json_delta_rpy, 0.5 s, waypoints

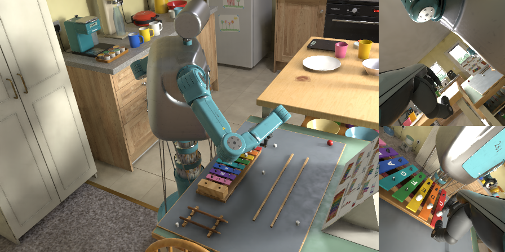R 330 -224 77, 5 6 -100, -71 70 1, 13, tips 17 27 106, 17 67 108, 7 43 70. L 159 321 182, 59 -49 -64, -49 41 -76, 19, tips 16 -23 106, 17 -71 108, 7 -44 74. Base. Camera 46 -1584 1098, -1 84 -54, 99 -5 -9

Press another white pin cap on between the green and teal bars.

{"right": {"position": {"x": 96.0, "y": 64.8, "z": -8.5}, "rotation": {"roll": -3.3, "pitch": 2.3, "yaw": 8.3}, "thumb": {"thumb_x": 0.2, "thumb_y": 0.5, "thumb_z": -0.2}, "index": {"index_x": 0.0, "index_y": 0.5, "index_z": 0.0}, "middle": {"middle_x": -1.0, "middle_y": 0.5, "middle_z": 4.0}}, "left": {"position": {"x": 0.1, "y": 0.4, "z": -0.1}, "thumb": {"thumb_x": -0.1, "thumb_y": -0.1, "thumb_z": -0.1}, "index": {"index_x": 0.0, "index_y": 0.0, "index_z": -0.1}, "middle": {"middle_x": 0.0, "middle_y": 0.1, "middle_z": -0.5}}}
